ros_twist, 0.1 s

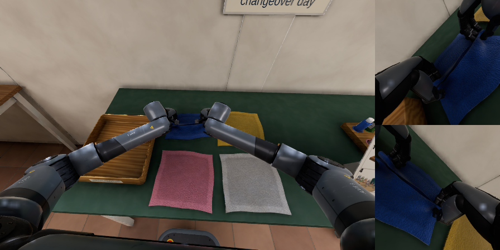R 647 -50 19, 1 0 -100, 97 23 1, 11, tips 19 40 119, 25 65 123, 6 69 123, -14 67 121. L 634 127 18, 1 0 -100, -98 19 -1, 32, tips 17 -23 123, 26 -71 124, 6 -72 124, -15 -73 121. Base. Head 4 50. Camera 126 5 629, 64 5 -77, 7 -100 0

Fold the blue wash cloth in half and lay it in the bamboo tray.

right_twist: {linear: {x: 0.000, y: 0.000, z: 0.000}, angular: {x: 0.00, y: 0.00, z: 0.00}}
right_gripper: {position: 0.013}
right_thumb: {thumb_x: -0.003, thumb_y: -0.010, thumb_z: 0.007}
right_index: {index_x: 0.000, index_y: 0.000, index_z: 0.000}
right_middle: {middle_x: 0.000, middle_y: -0.001, middle_z: 0.010}
right_ring: {ring_x: -0.007, ring_y: -0.013, ring_z: 0.000}
left_twist: {linear: {x: -0.001, y: -0.005, z: -0.006}, angular: {x: 0.00, y: 0.00, z: 0.00}}
left_gripper: {position: 0.038}
left_thumb: {thumb_x: -0.008, thumb_y: -0.036, thumb_z: 0.004}
left_index: {index_x: 0.001, index_y: 0.033, index_z: 0.001}
left_middle: {middle_x: 0.000, middle_y: 0.026, middle_z: 0.002}
left_ring: {ring_x: 0.002, ring_y: 0.022, ring_z: 0.000}
cmd_vel: {linear: {x: 0.000, y: 0.000}, angular: {z: 0.00}}
head: {pan: 0.00, tilt: 0.00}
